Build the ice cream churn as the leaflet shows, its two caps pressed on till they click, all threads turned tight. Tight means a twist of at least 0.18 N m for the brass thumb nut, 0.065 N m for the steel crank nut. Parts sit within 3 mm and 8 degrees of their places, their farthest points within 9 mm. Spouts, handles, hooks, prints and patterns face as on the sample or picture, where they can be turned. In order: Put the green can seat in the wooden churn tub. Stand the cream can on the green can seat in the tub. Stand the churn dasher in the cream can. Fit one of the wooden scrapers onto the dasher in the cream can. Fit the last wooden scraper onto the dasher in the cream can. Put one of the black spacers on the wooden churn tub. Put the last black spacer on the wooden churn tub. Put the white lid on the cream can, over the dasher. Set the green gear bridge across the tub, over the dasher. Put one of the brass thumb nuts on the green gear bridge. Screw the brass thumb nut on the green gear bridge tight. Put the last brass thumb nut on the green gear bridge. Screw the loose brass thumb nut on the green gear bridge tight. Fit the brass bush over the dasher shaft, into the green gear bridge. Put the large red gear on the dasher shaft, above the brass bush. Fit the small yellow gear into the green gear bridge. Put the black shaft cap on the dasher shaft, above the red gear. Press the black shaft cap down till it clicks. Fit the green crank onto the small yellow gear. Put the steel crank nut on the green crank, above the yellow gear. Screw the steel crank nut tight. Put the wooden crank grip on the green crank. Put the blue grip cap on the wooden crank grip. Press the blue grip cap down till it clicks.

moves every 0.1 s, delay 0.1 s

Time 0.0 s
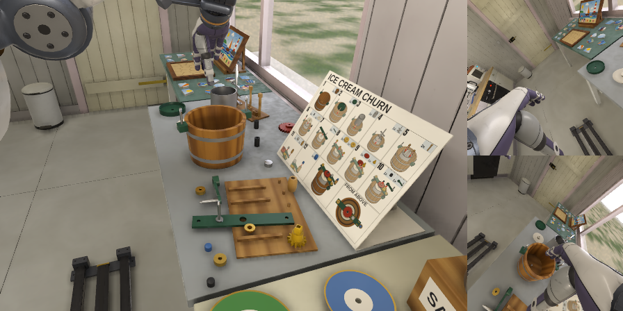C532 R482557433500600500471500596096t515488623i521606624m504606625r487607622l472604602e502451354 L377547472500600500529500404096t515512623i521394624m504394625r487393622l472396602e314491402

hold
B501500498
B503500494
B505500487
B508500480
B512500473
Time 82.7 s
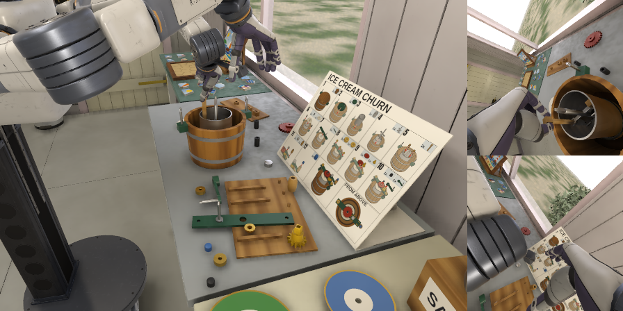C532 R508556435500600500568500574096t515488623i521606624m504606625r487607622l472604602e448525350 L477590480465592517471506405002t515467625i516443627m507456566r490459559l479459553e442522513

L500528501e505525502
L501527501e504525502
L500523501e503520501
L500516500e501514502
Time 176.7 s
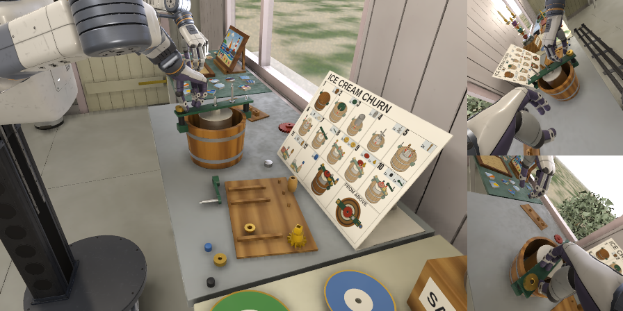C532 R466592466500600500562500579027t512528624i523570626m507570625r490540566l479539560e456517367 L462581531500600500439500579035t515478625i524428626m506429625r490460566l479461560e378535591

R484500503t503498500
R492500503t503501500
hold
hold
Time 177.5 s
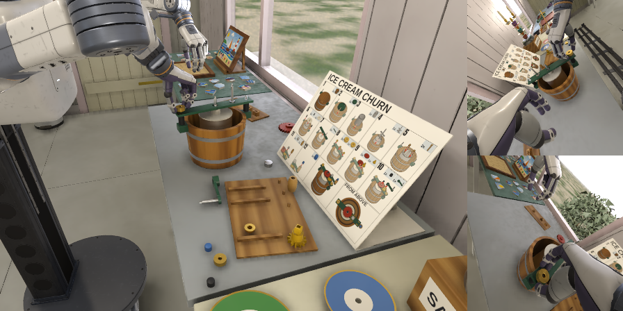C532 R458592467500600500558500581032t515524625i523570626m507570625r490540566l479539560e457517370 L462581531500600500439500579035t515478625i524428626m506429625r490460566l479461560e378535591

R503500522500480500500
R510500516500480500500e501494510
R515500509500480500500t499505499
R517500499500480500500t497505499
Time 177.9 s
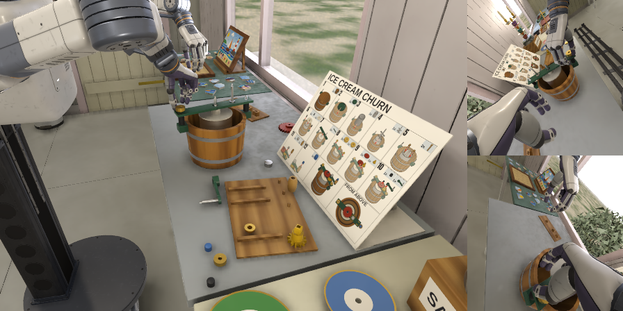C532 R459592474500600499536501593034t520521625i523570626m507570625r490540566l479539560e457515374 L462581531500600500439500579035t515478625i524428626m506429625r490460566l479461560e378536591

R516500491501479500500t494503499
R510502483501479500500t493499500
R501502478501479500500t493494501
R490502479500479500500t496491501
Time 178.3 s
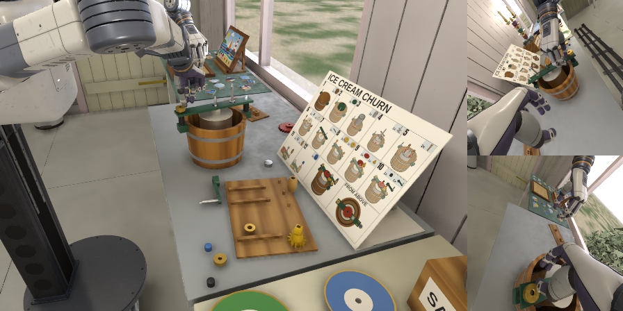C532 R464592473500600500513500599024t516532623i523570626m507570625r490540566l479539560e457518371 L462582531500600500439500579035t515478625i524428626m506429625r490460566l479461560e378536591

R481501483500479500500t499490502e498516485
R474501490500479500500t502491501e499510491
R471500497500480500500t505495501
R475501509499480501500t506499501
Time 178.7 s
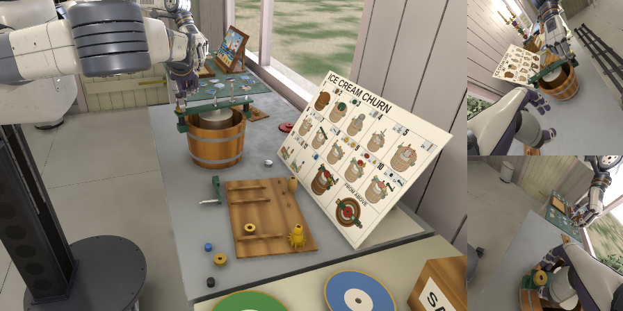C532 R457592466500600500483500598036t510520624i523570626m507570625r490540566l479539560e456525364 L462581531500600500439500579035t515478625i524428626m506429625r490460566l479461560e378535591

R483500519499480501500t504502500
R496501524500480501500t502504500
R506500523500480500500
R517500515500480500500
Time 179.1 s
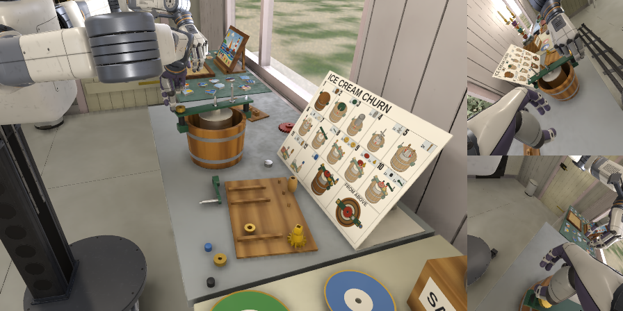C532 R452593473500600500458500591033t516522625i523570626m507570625r490540566l479539560e461530374 L462581531500600500439500579035t515478625i524428626m506429625r490460566l479461560e378535591

R522500505500480500500
R522500492501480500500e503513507
R518500481501479500500
R507500474500479500500
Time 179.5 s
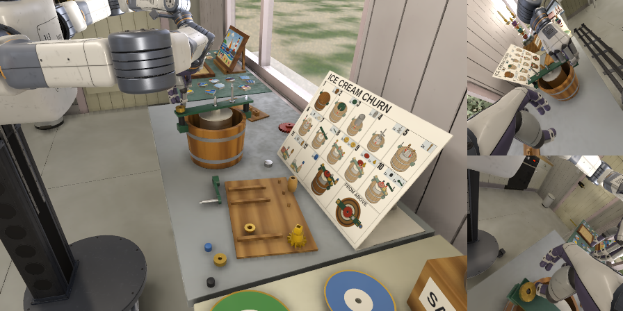C532 R459592474500600500436500577031t515524625i523570626m507570625r490540566l479539560e463536378 L462582531500600500439500579035t515478625i524428626m506429625r490460566l479461560e378536591

R498500473500481500500
R495500481500487500500
hold
R500500499499499500500
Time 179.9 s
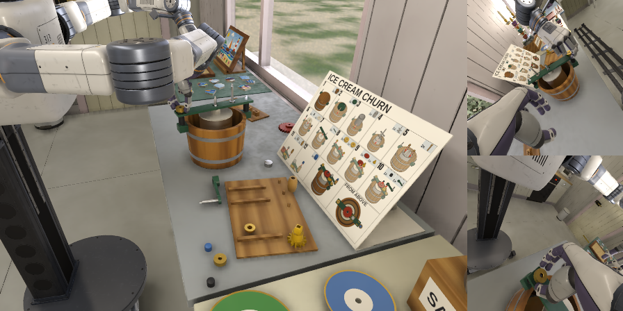C532 R459592465500600501421499561032t515524625i523570626m507570625r490540566l479539560e462538375 L462581531500600500439500579035t515478625i524428626m506429625r490460566l479461560e378536591

hold
hold
R500501499t500505500i500494500m500490500
R501501498
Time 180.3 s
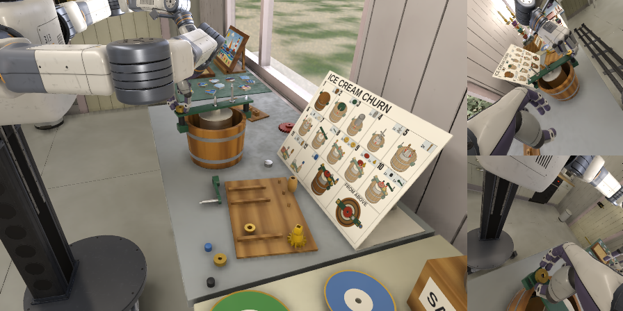C532 R459592465500600500421500561032t515524625i523570626m507570625r490540566l479539560e462538375 L462581531500600500439500579035t515478625i524428626m506429625r490460566l479461560e378536591

Rt500505500i500494500m500495500
R501500499499504500500t500501500i500496500
R501500499499522499500t501511497i500495498m499494497r500500499l500500499e494490482
R500500499500542499500t502521493i499490496m499488495r500500497l500500497
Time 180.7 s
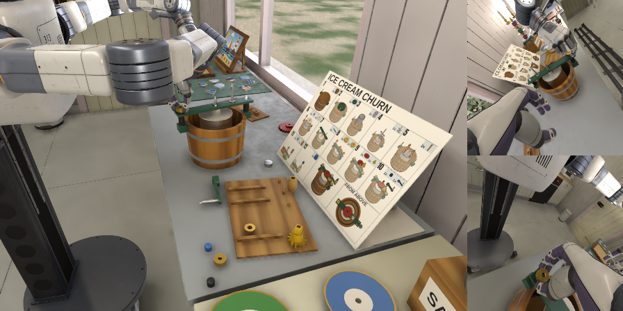C532 R459592465500600499423500563023t515527625i524564626m507564626r490540566l479539560e462537373 L462581531500600500439500579035t515478625i524428626m506429625r490460566l479461560e378536591

R500500499501552499500t503527490i498487495m499486494e485475466
R499500499501552500500t503526490i498486495m499485494r500500497l501500497e484464474
R499499500501547500500r500500497
R499499500500542500500t504525491l501501498
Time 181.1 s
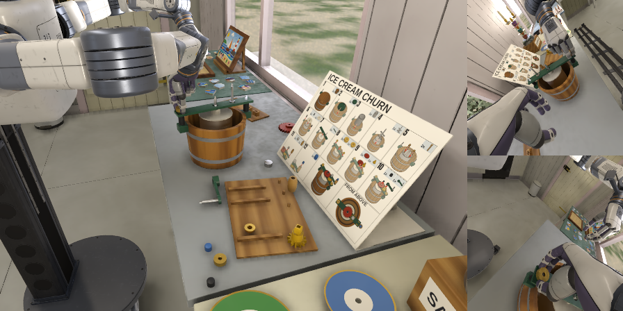C532 R460593465500600499475501597019t514530624i524564625m506563625r490540562l479539556e456525363 L462581531500600500439500579035t515478625i524428626m506429625r490460566l479461560e378536591

R499499500500537500500r500500497l500500498
R499500500500534500500t504523492i497488496m500487495l500500498e495479503
R498500500500536499500t505526490i497486495m500486493r500501497l500500498e502505500
R498500500500539499500l500501498e508526499
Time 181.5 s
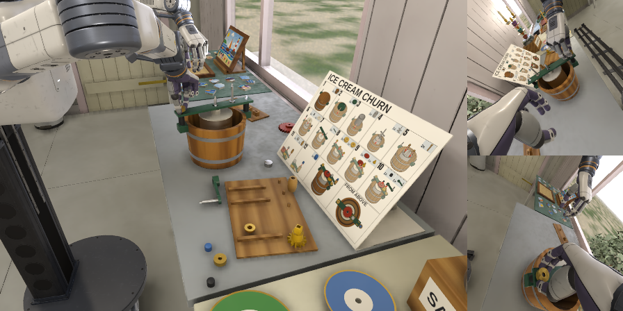C532 R459593465500600499523501597019t514530624i523564625m506563625r490540559l479540554e454517364 L462581531500600500439500579035t515478625i524428626m506429625r490460566l479461560e378536591

R499499500501542499500r500501498e512536505
R499499500501548500500m499486494r500501498l500501499
R499499501500554500500
R499499502500559499500
